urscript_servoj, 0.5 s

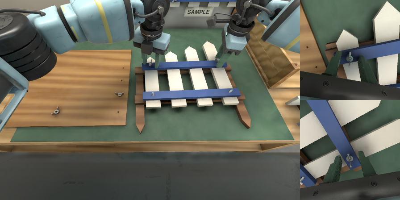R joints 112 41 -80 82 -97 94 -39, 594 -273 871, 0 1 -100, 98 -19 0, 39. L joints 117 5 -88 66 -94 91 38, 580 -3 870, 0 1 -100, -39 -92 -1, 39. Torso joints 364. Base. Head 0 60. Camera 196 0 1248, 50 0 -87, 0 -100 0
servoj([1.9565, 0.7174, -1.3938, 1.4308, -1.6850, 1.6331, -0.6751]) # right
rq_move(164) # right
servoj([2.0417, 0.0852, -1.5305, 1.1570, -1.6433, 1.5846, 0.6666]) # left
rq_move(164) # left
set_torso([0.364])
set_base([0.000, 0.000, 0.0000])
set_head([0.0008, 1.0488])

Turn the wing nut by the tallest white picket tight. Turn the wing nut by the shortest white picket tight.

servoj([1.9750, 0.7208, -1.4270, 1.4325, -1.6690, 1.6145, -1.7783]) # right
servoj([2.0245, 0.0847, -1.5041, 1.1563, -1.6666, 1.5993, 1.7693]) # left
